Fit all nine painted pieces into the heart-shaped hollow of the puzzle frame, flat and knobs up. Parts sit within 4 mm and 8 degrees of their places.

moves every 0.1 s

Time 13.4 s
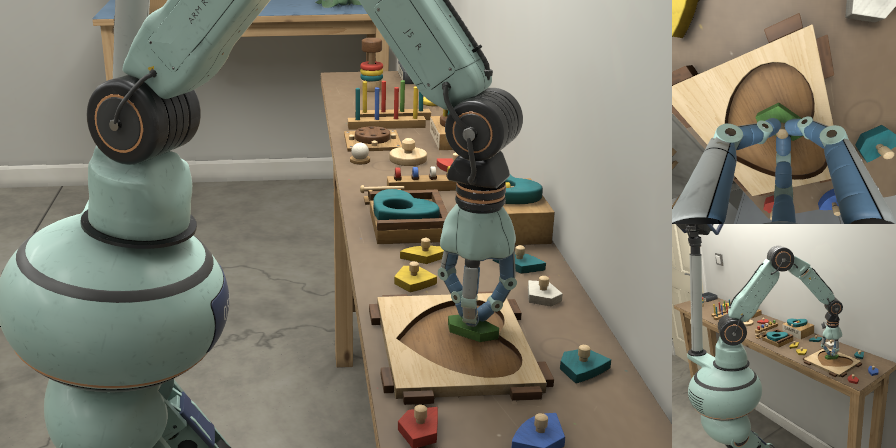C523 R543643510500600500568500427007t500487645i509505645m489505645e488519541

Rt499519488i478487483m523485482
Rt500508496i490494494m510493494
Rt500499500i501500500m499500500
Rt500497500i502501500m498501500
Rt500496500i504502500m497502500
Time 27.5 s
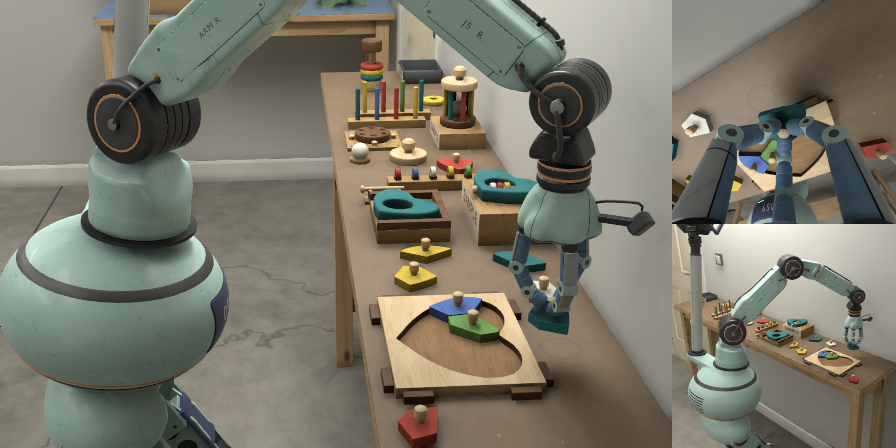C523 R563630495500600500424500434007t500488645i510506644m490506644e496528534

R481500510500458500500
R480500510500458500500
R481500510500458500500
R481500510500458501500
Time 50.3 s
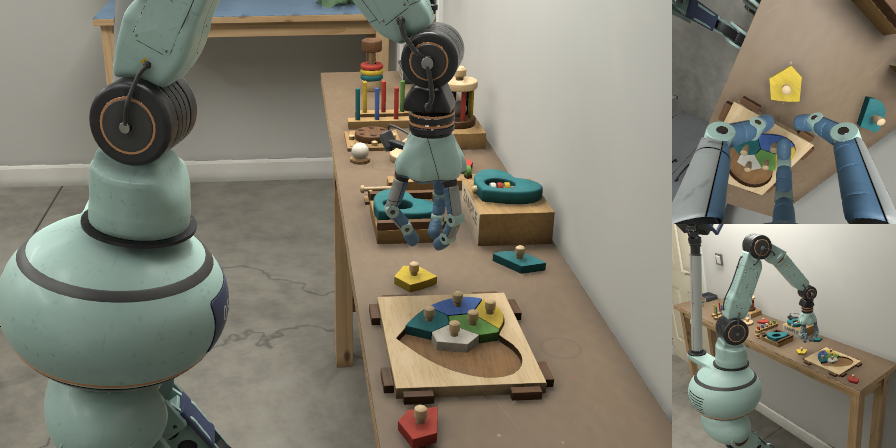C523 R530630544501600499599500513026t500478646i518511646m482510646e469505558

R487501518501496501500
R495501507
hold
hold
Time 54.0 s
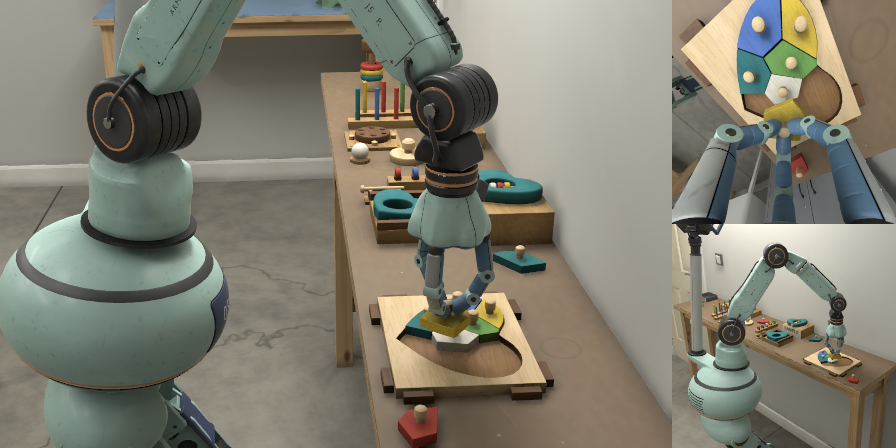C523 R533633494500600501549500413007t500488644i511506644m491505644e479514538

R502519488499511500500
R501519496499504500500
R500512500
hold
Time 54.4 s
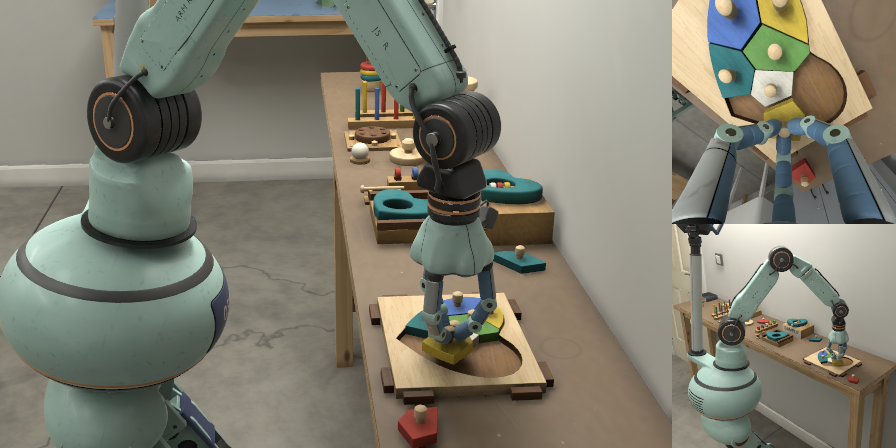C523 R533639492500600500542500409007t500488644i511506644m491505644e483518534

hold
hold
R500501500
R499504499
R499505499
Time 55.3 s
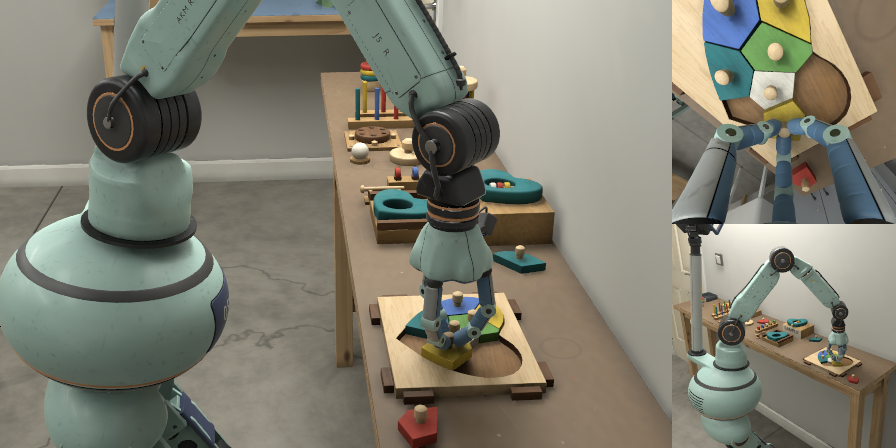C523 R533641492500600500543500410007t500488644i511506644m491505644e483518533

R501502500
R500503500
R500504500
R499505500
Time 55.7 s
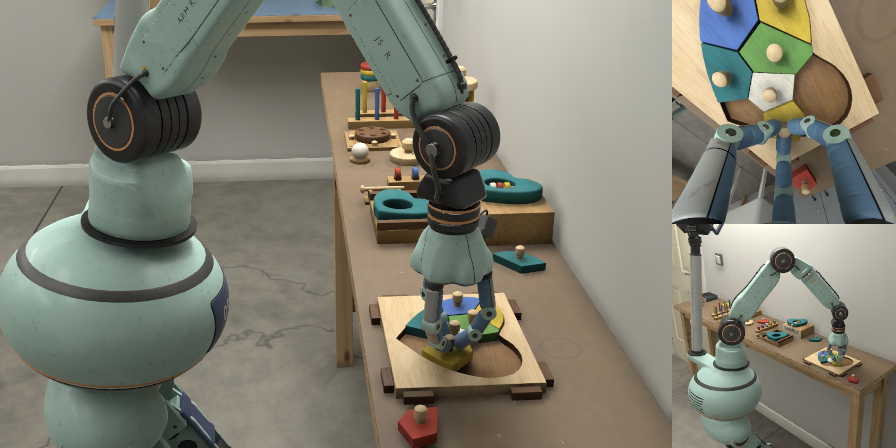C523 R533642492500600500543500410007t500488644i511506644m491505644e484519533

R499504499
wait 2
Rt500515491i479487485m521490485
Rt500505498i492495496m508496496
Rt500499500i501500500m499500500
Rt500497500i502502500m497502500
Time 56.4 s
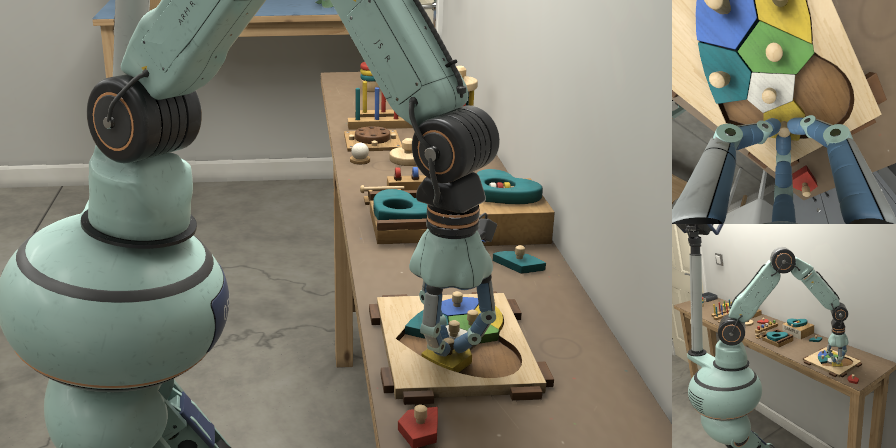C523 R533643492500600500543500409009t500487645i512507645m490505645e484519533

Rt500496500i504503500m496502500
Rt500492501i506504501m492505501
Ri507504501
Ri504502501m495504501
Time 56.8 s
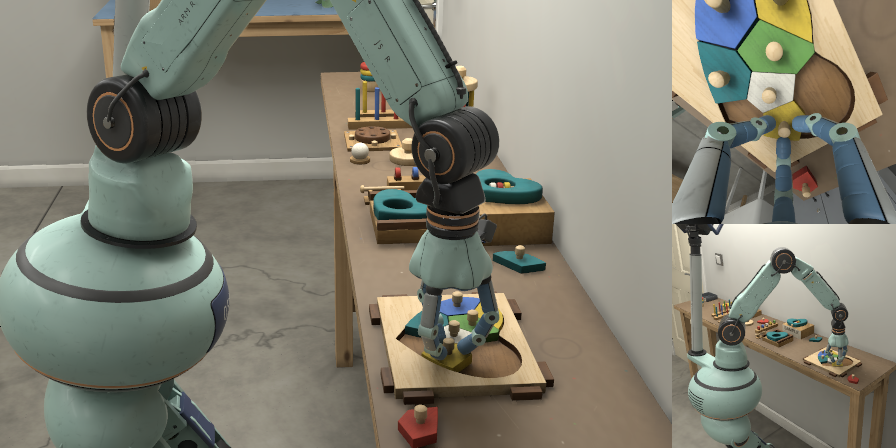C523 R533643492500600500543500410024t500479646i518511646m483509645e484519533

Rt500498501m497502501
hold
hold
R500493500
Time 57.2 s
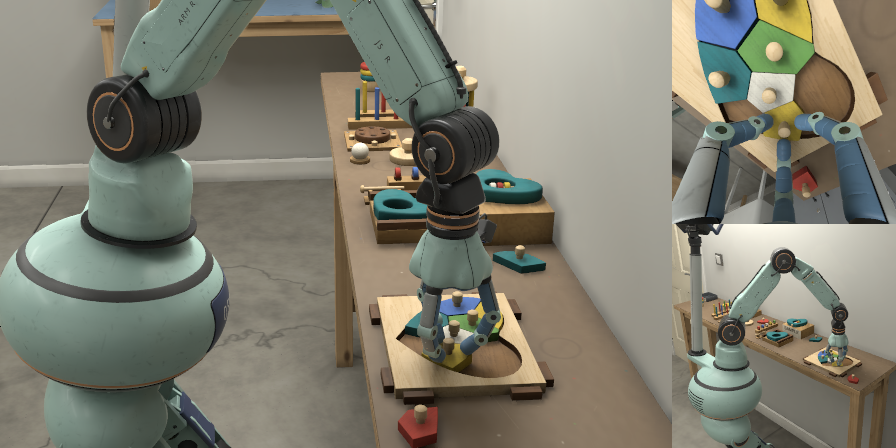C523 R533643492500600500543500410029t500477647i519511646m480511646e484519533

R499484499500499500500m501500500
R496473491500492500500t500505498i495497498m506497498
R493467479500483500500t500501500i501500500m501500500
R487476462500473500500t500506498i494496498m506496497
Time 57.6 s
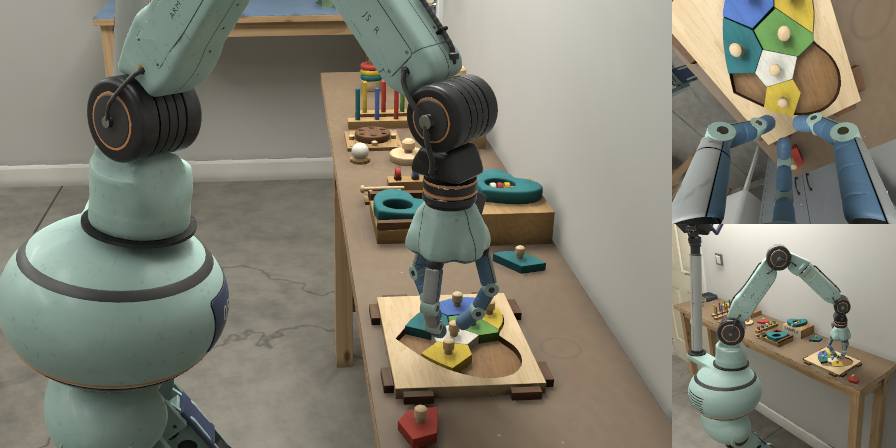C523 R531631486500600500558499419024t500480646i518510645m483510646e480516534

R481489448500466500500t500499501i501501501m498501501
R480497444500463501500t500498501
R481499447499464500500
R487500464499474500500
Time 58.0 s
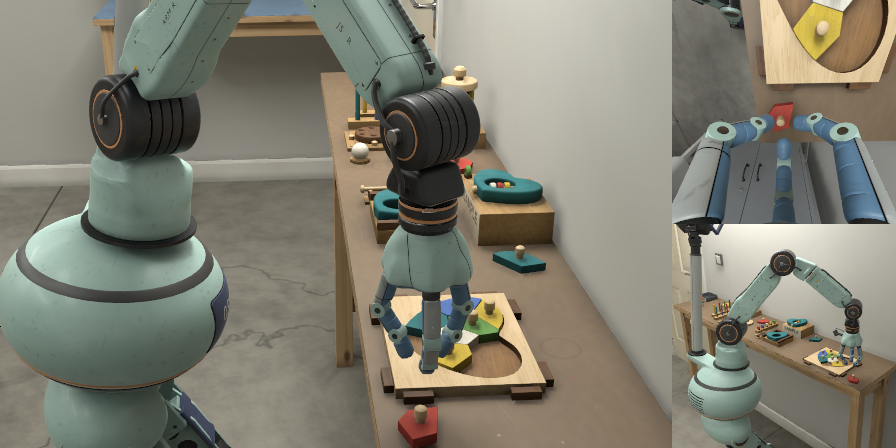C523 R522630463501600500591500458026t500479647i518511646m482510646e477519523

R493500480499484500500
R498500492499492500500
hold
hold
hold
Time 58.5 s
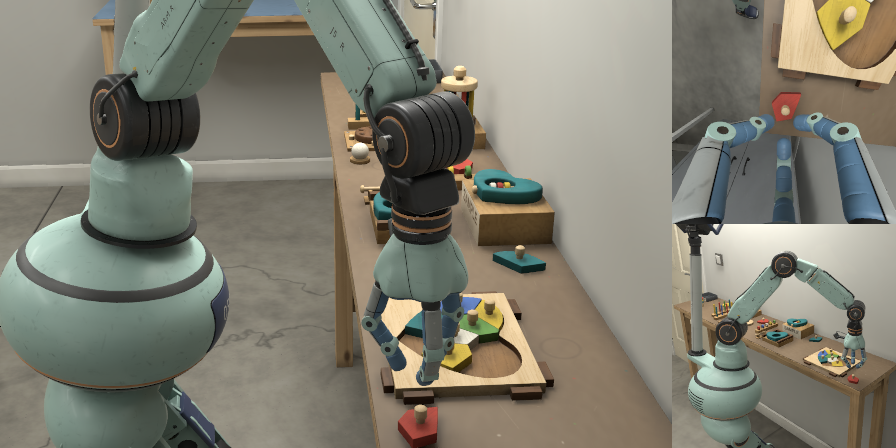C523 R521630460501600500595499467026t500479647i518511646m482510646e477520520

R500509500
R501518499
R502523499
R502524499
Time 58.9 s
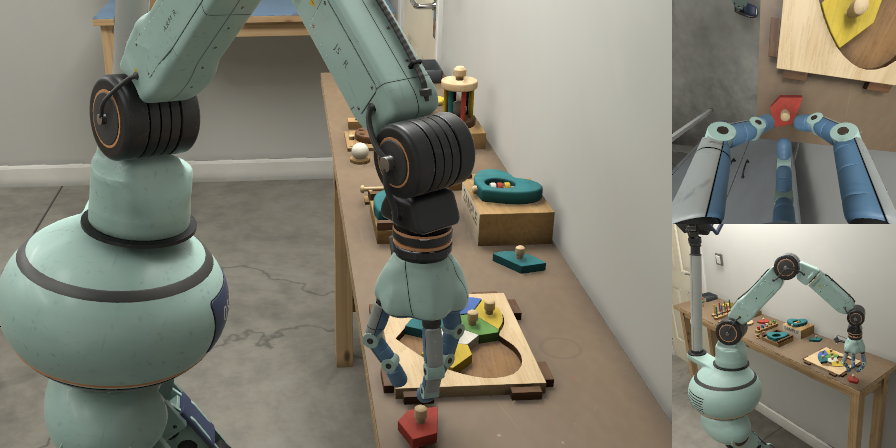C523 R521636459500600500594500467026t500479647i518511646m482510646e479523518

R501522500t500507498i493496497m508496497
R500517500t500505500i497498500m504498500
R500511500t500504500i498498501
R500506500t500502501i499499502m501499502
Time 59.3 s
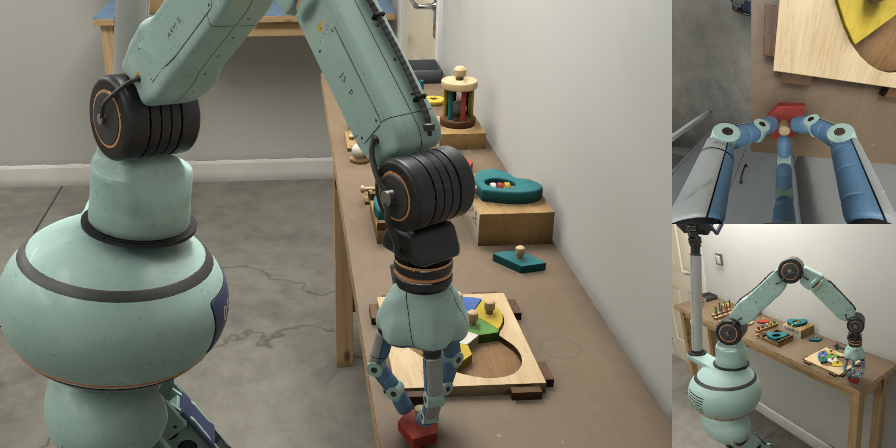C523 R522644459501600500594499467017t500484646i515509646m486508646e481526515

R500503500t500503499i497498499m503498499
Rt500512494i485492491m515491491
Rt500503499i495497498m505497498
Rt500509496i488493494m512493493
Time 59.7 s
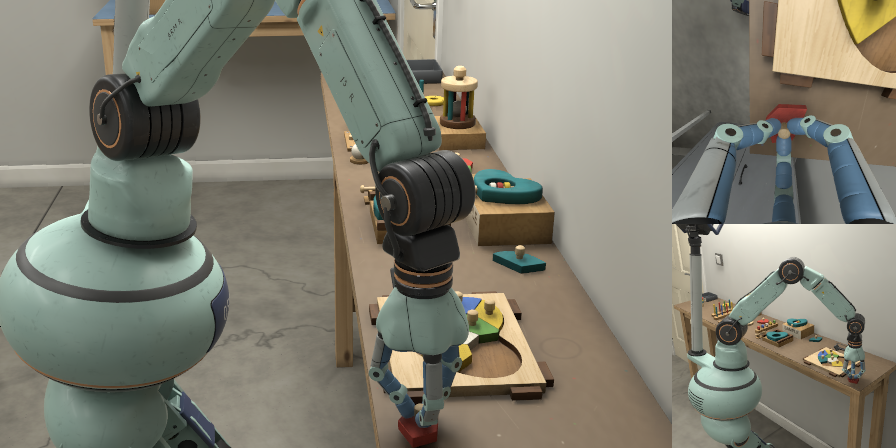C523 R522644459501600500594499467010t500487645i511507645m489506645e481527515

Rt500518490i477487485m523487484
Rt500523485i472484477m528484477
Ri473484478
Rt500522486m527485478
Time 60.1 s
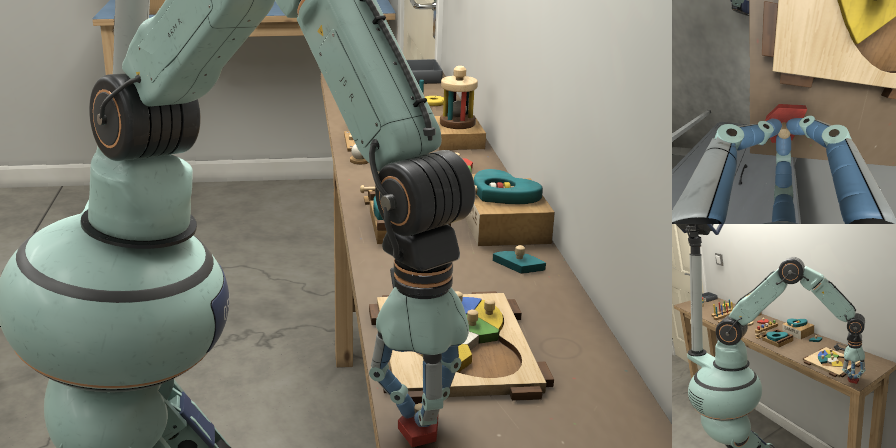C523 R522644459501600500594499467007t500489645i510506645m490505645e481527515

hold
hold
R500490502500505501500
R500479505500512501500
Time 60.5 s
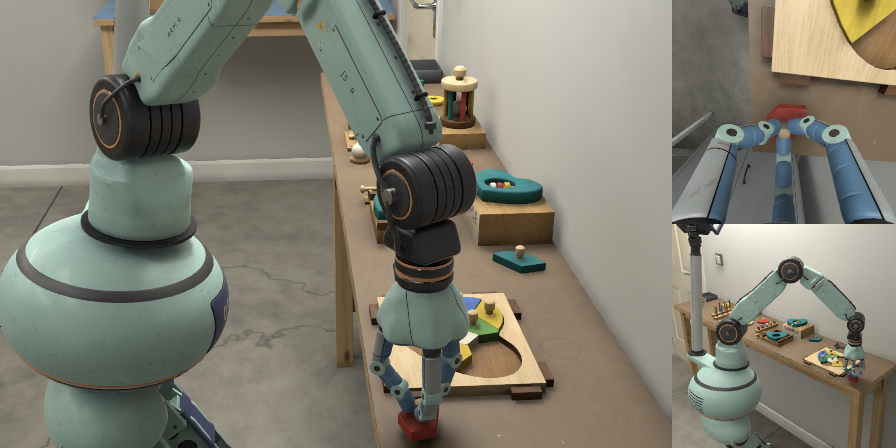C523 R522641460500600500593500462007t500489645i510506645m490505645e481526516

R500469512500523500500
R501467518501532500500
R501477522501537500500
R501491525501540500500
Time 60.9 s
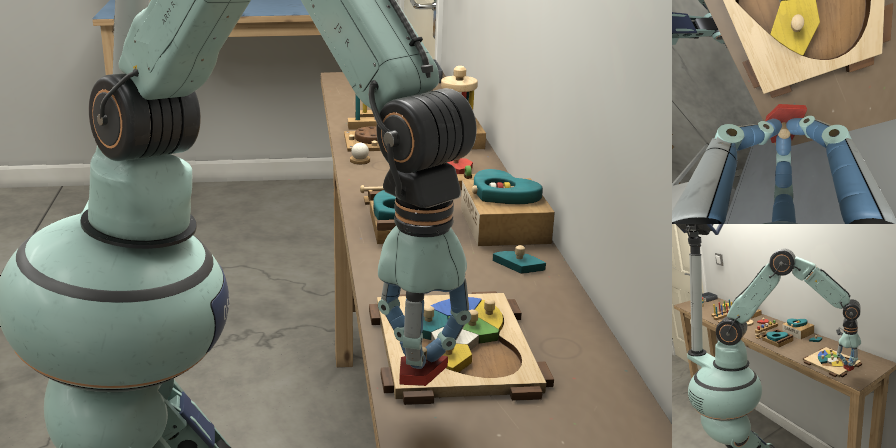C523 R522630468500600500564500423007t500489645i510506645m490505645e477519524

R502499526500540500500
R502500526500540500500
R501500526501540500500
R501500526501540500500
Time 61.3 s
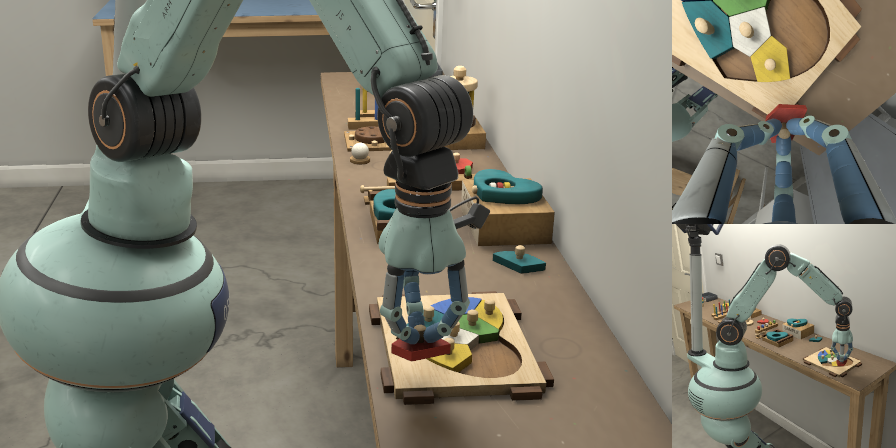C523 R523630479500600500510500401007t500489645i510506645m490505645e476515530

R501500526501540500500
R501500526500540500500
R501500526500540500500
R501500526501540500500
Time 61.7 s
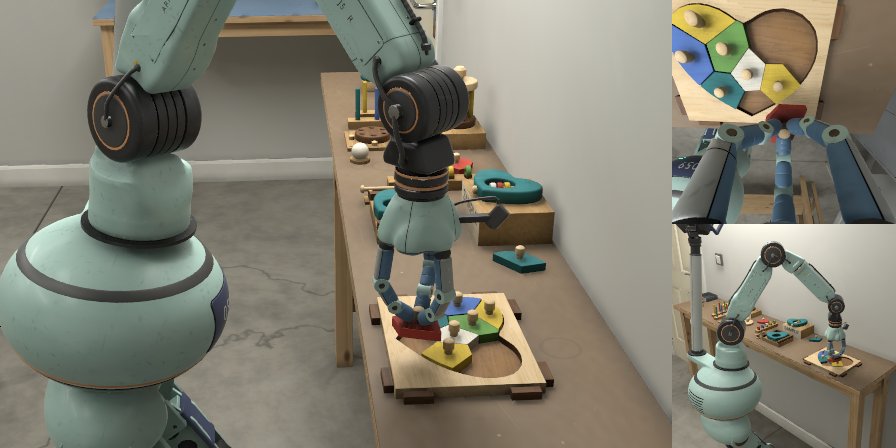C523 R523630491500600500452500412007t500489645i510506645m490505645e475512536

R501500525501540500500
R501501524501539500500
R501508520500536500500
R501515514500529500500m527486478
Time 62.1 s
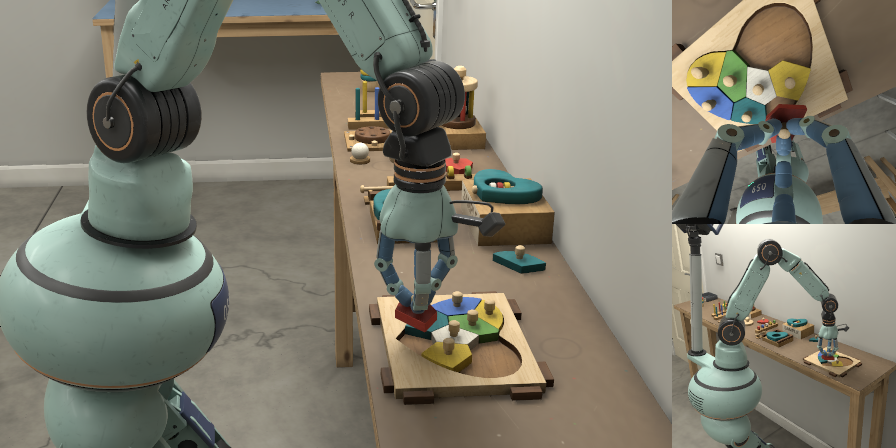C523 R524633500500600500413500450007t500489645i510506645m490505645e474510541

R500519507501517500500
R500518502500507500500
R500512500500502500500
hold
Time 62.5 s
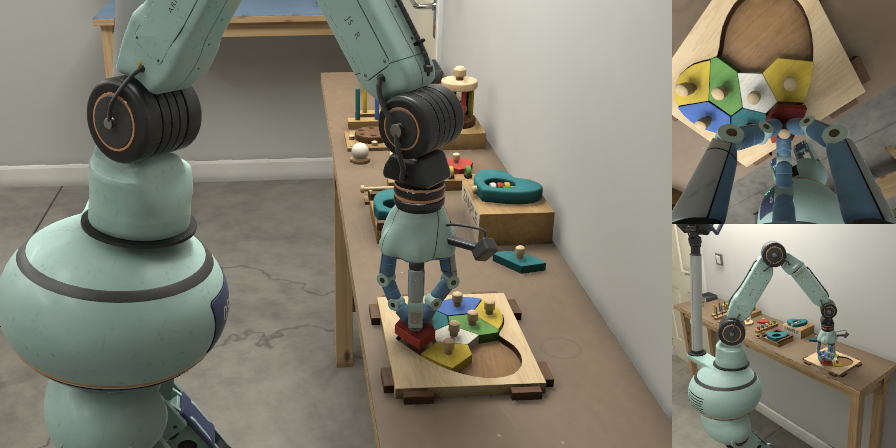C523 R524639501500600500408500460007t500489645i510506645m490505644e477513539

hold
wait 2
R499502500500501500500
R499503500
R499504499
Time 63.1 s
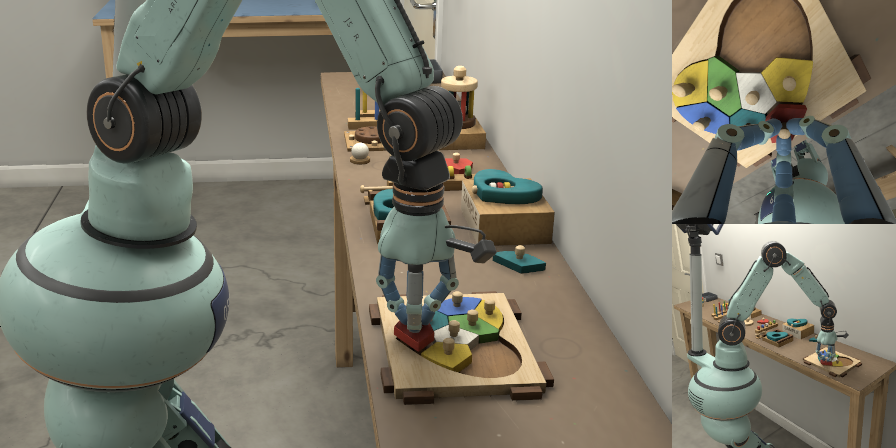C523 R524640501500600500408500461007t500489645i510506645m490505644e478513539

R500504500
R502503501
hold
R502501501
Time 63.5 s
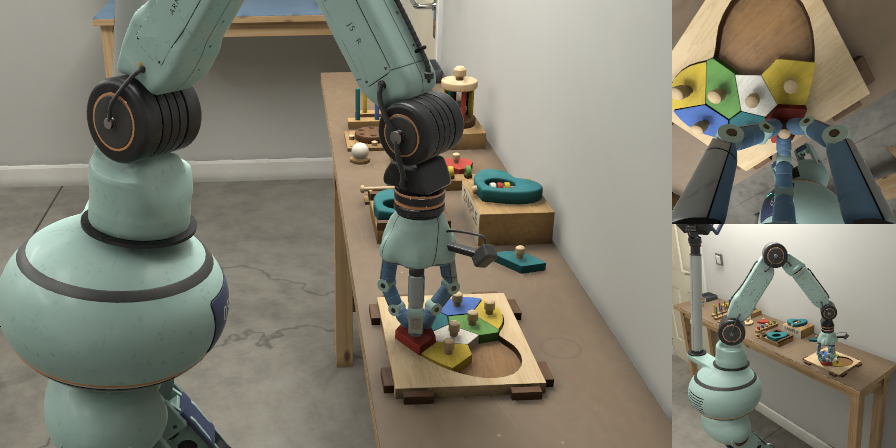C523 R524641501500600500408500461007t500489645i510506645m490505644e478513538

R501502500
R500504500
R500504500
R499505500
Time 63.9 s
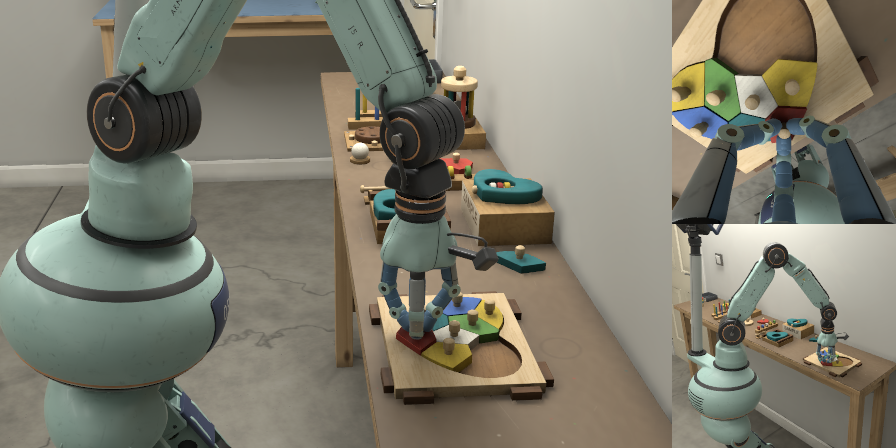C523 R524642501500600500408500461007t500489645i511506645m490505644e479514538

R499504500m527486480
hold
hold
hold
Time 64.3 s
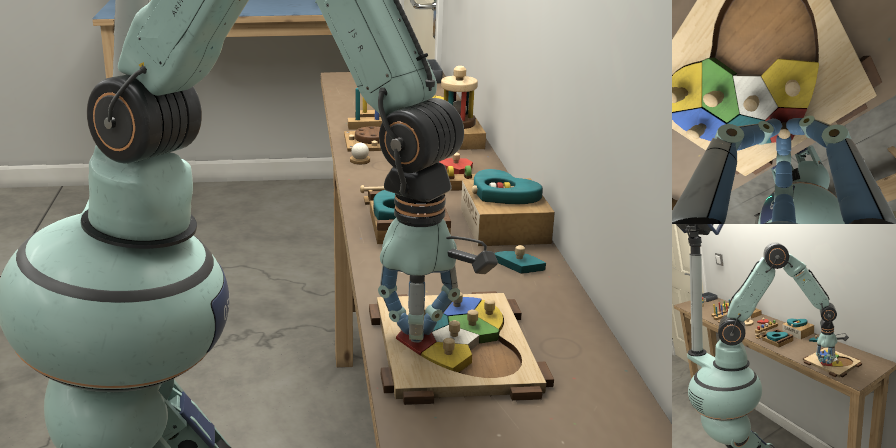C523 R524643502500600500408500461007t500489645i510506645m490505645e480514538

Rt500511494i485491491m515493491
Rt500501500i499500500m501500500
Rt500498500i502501500m498501500
Rt500496500i503502500m497502500
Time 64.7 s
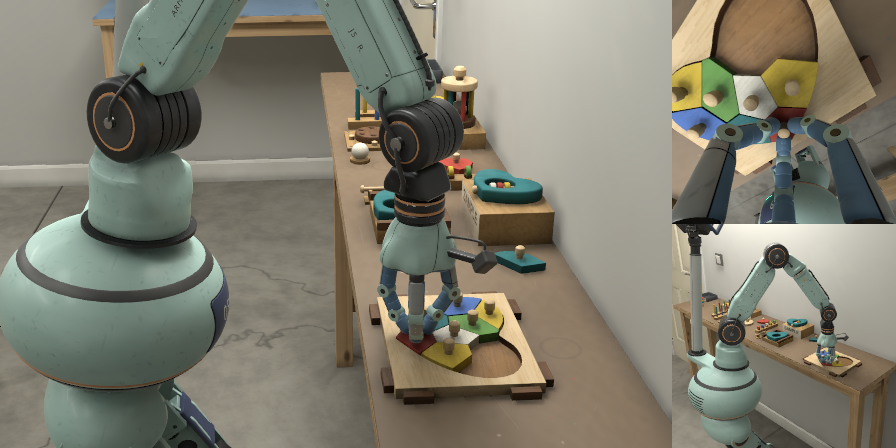C523 R524643501500600500408500461012t500486645i512507645m488506645e480514538

Rt500494500i505503500m494504500
Rt500493501i506504501m494504501
Rm495503501
Rm497502501
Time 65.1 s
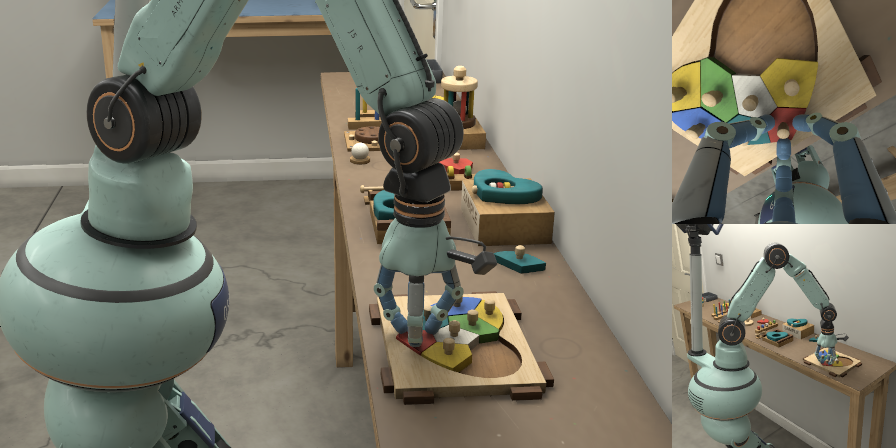C523 R524643501500600500408500461026t500479646i518511646m482510646e480514538

Ri501501501
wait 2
R501491501
R501479504500498500500i499499500m501500500
R503460516500494500500i500499500m500500501
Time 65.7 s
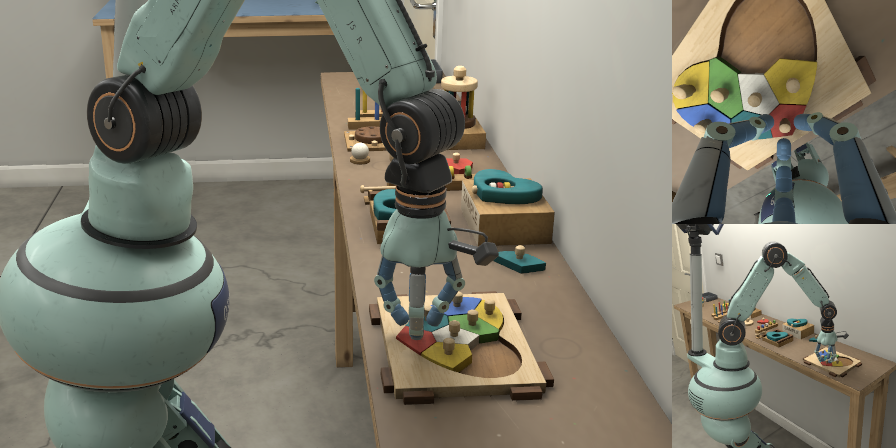C523 R525639502500600500409500460027t500478646i519511647m482511646e477512540

R505450531500489500500
R509460547500485500500
R511479559500483500500i500501500
R513492564500482501500m500500499
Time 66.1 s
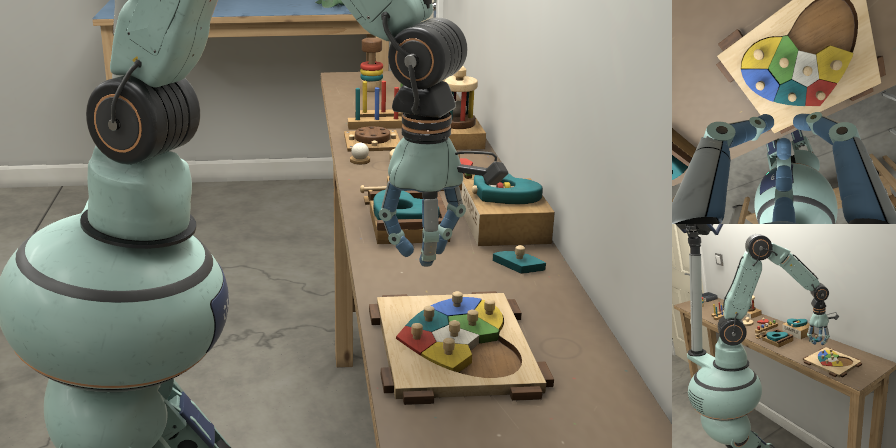C523 R528623521500600499419500442027t500478646i519510647m481511647e467505552

R512498565501481501500
R512500566501481500500
R512501565501482500500
R513501566501481500500
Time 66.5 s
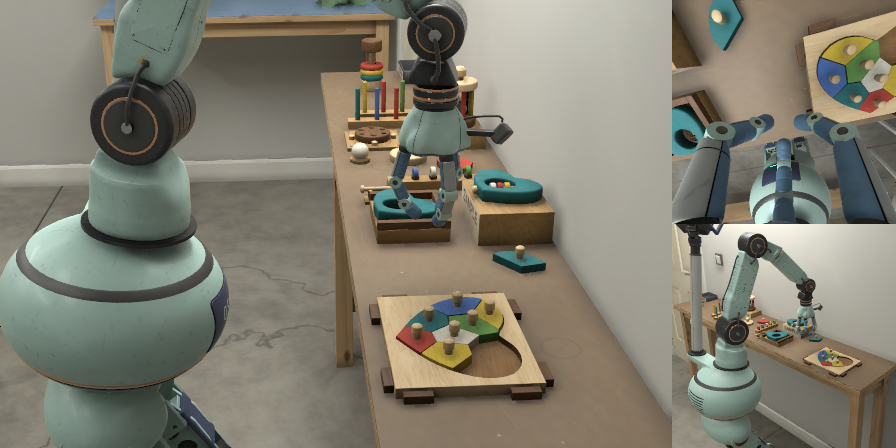C523 R533622549500600499438499422027t500478646i518511647m482511646e466504560

R514501567502481500500
R513501566502481500500
R512501566501482500500
R513501566501482500500
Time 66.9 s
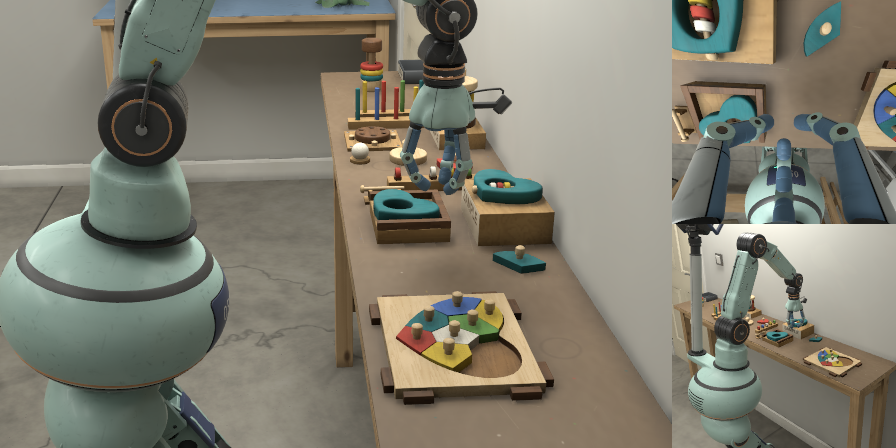C523 R539622578500600499462499408027t500478646i518511647m481511646e470506567

R514501567501481500500
R514502567501481500500
R513502567501481500500
R513501567502481500500
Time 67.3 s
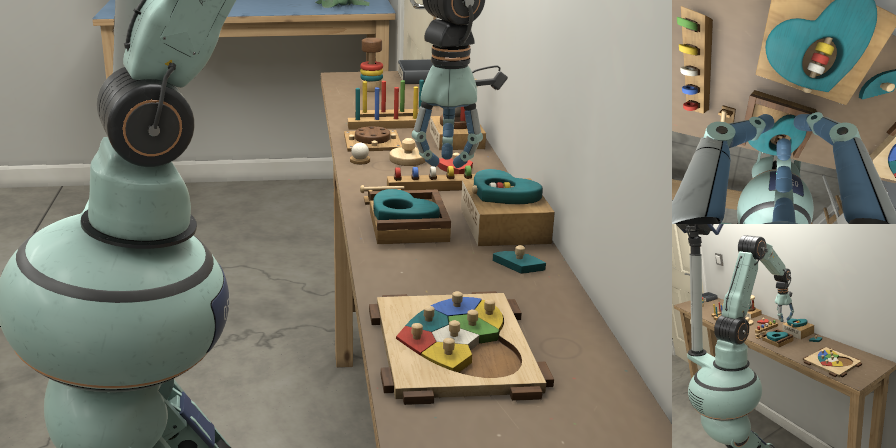C523 R545622606500600499489499401027t500478646i518511647m481511646e478511577

R513501567502481500500
R514501567501481500500
R514501567501481500500
R513501567501482500500
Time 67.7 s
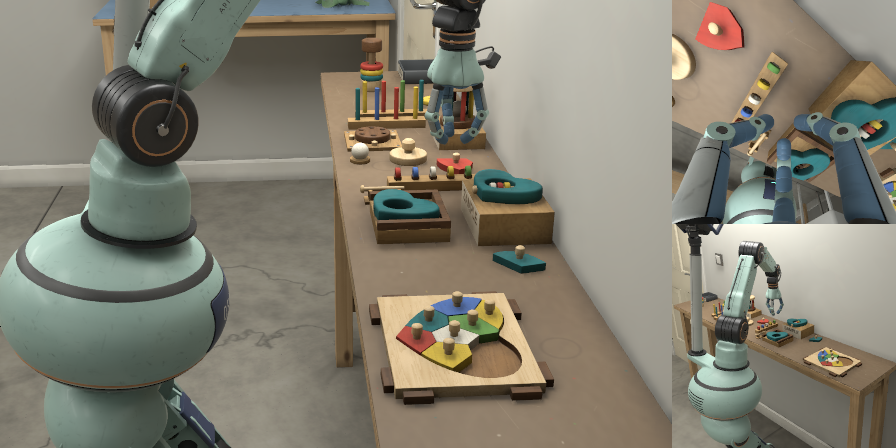C523 R550622635499600499517499401027t500478646i518511647m481511646e486520590

R513502567501482499500
R513508563501481499500
R511514555501482500500
R508518539501487500500
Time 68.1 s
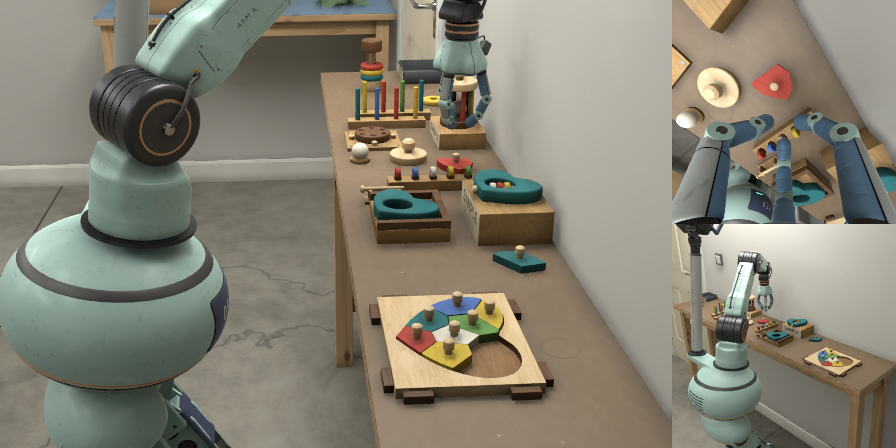C523 R555625661499600499543500410027t500478646i518511647m481511646e493536607

R504518521501493499500
R502511507501497499500
hold
R500500500
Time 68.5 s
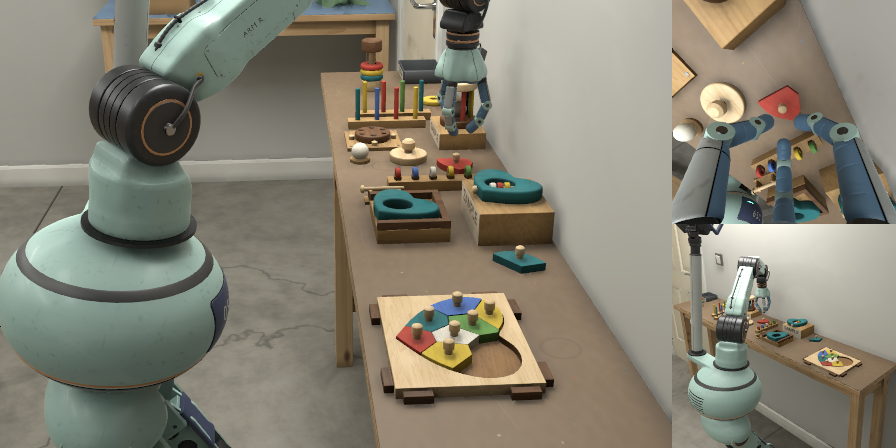C523 R557630667500600500549500413027t500478646i518511647m481511646e495541610

hold
R500501500
R500508500
R500517500
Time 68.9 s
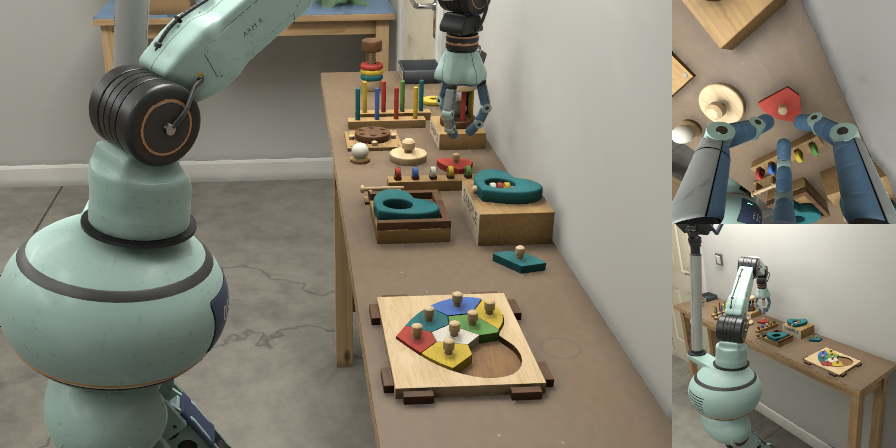C523 R556632667500600500549500413027t500478646i518511647m481511646e495542611

R499523501
R499525501t500501500i500499500
R499522501t500506498i491495496m508495497
R500518500t500504500i496497500m503498500
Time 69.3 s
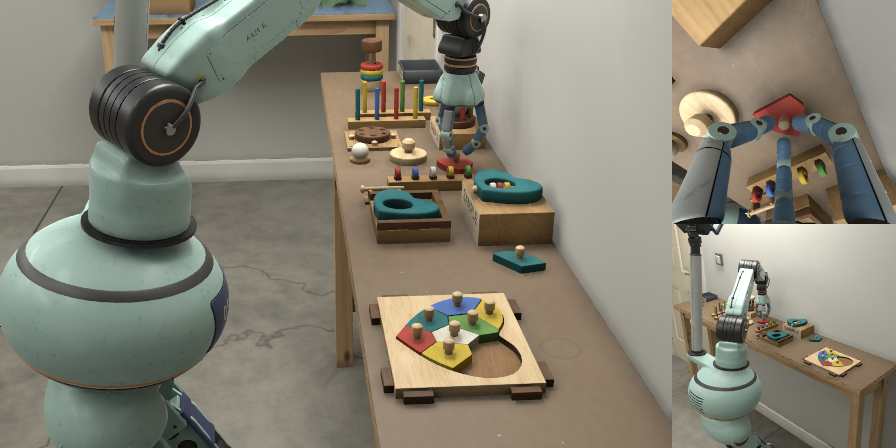C523 R556642667500600500549500413019t500482645i515509645m485509645e497545612

R500511500t500503501i497498501m503499501
R500506500t500502502i499500502m501499502
Rt500504499i495497498m505497498
Rt500514493i483490490m517490490
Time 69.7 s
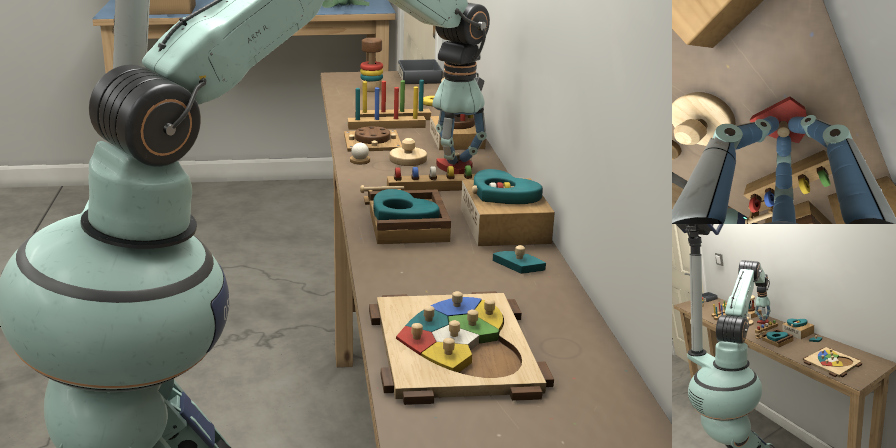C523 R556644667500600500549500413011t500485646i511507646m488507645e497547613

Rt500505500i496498500m504498500
Rt500503499i497498499m502499499
Rt500512493i485491490m514492491
Rt500521486i474484478m526485479
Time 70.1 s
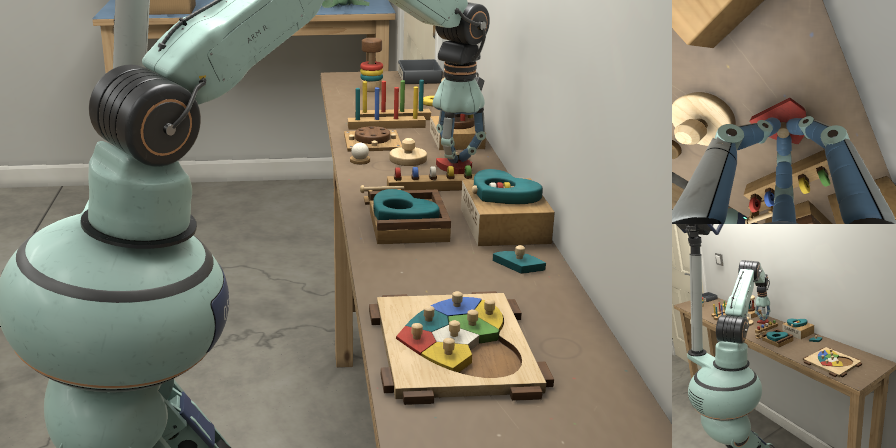C523 R556644667500600500549500413008t500487646i510506645m490506645e497547613

Rt500523485i472483476m528484477
Ri473484477m527484478
hold
Rm526484479
hold
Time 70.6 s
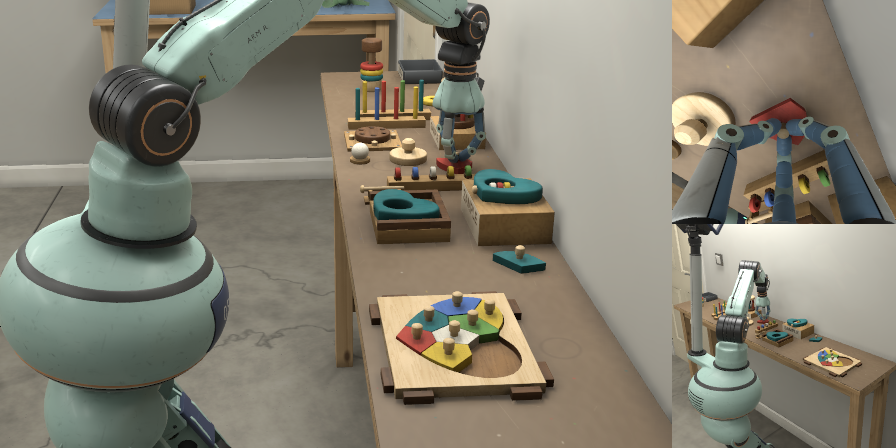C523 R556644667500600500549500413007t500488645i509506645m490506644e497547613

R500499499
R500491497500498500500
R500480493500495500500
R499458479500487500500
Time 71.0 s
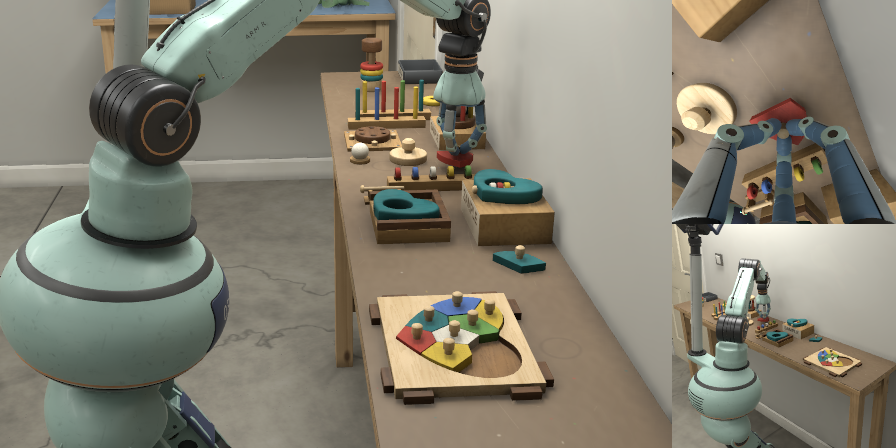C523 R556638665500600500554500416007t500488645i509506645m490506644e496544611

R498442463500479500500
R497447448500474500500
R497463439499472500500
R497482436499471500500
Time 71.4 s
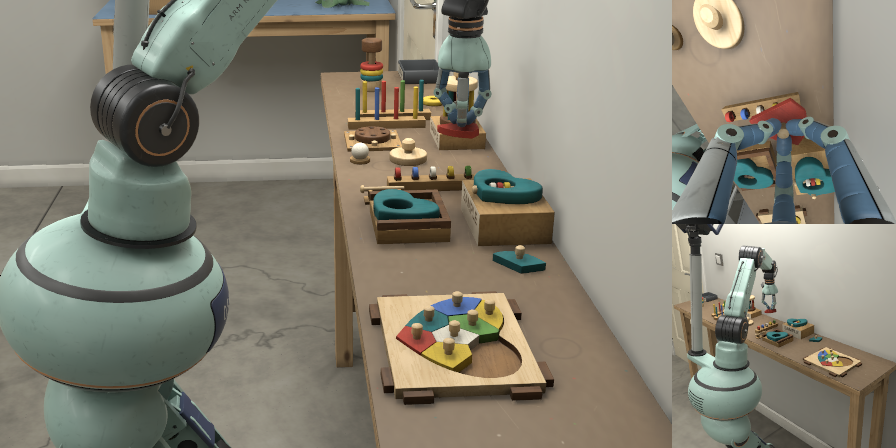C523 R555618643501600500582500442007t500488645i509506645m490506644e489526596

R497494435499470501500
R497499435499471501500
R497500436499471500500
R497500436499471500500
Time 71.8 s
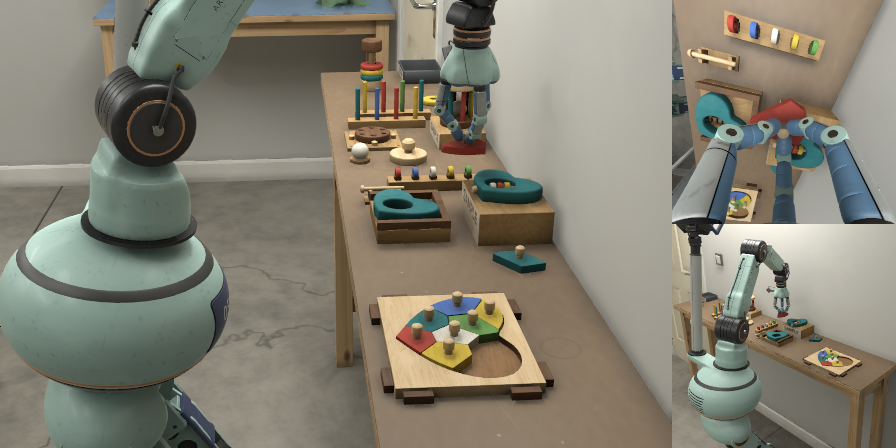C523 R554618615500600500598500483007t500488645i509506645m490506644e484516582

R497500436499471500500i474483478
R497500436499471500500
R497500436499470500500
R497500436499470500500
